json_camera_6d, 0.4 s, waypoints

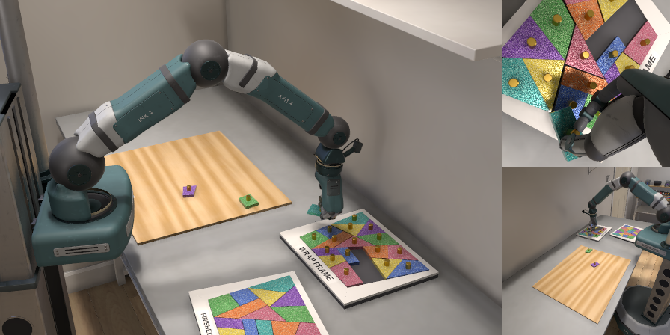R 178 113 1746, -23 46 86, 19 89 -42, 4, tips 21 22 125, 20 43 116, 5 40 64. Base. Camera 985, -4 -89 -46
{"arm": {"position": [0.178, 0.113, 1.746], "rotation": [0.954, -0.062, 0.292, 0.187, 0.887, -0.423], "gripper": 0.004, "thumb": [0.021, 0.022, 0.125], "index": [0.020, 0.043, 0.116], "middle": [0.005, 0.040, 0.064]}, "base": [0.000, 0.000, 0.000]}

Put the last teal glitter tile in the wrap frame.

{"arm": {"position": [0.217, 0.142, 1.682], "rotation": [0.895, 0.348, -0.280, -0.442, 0.775, -0.451], "gripper": 0.000, "thumb": [0.022, 0.029, 0.124], "index": [0.020, 0.040, 0.115], "middle": [0.005, 0.040, 0.064]}, "base": [0.000, 0.000, 0.000]}
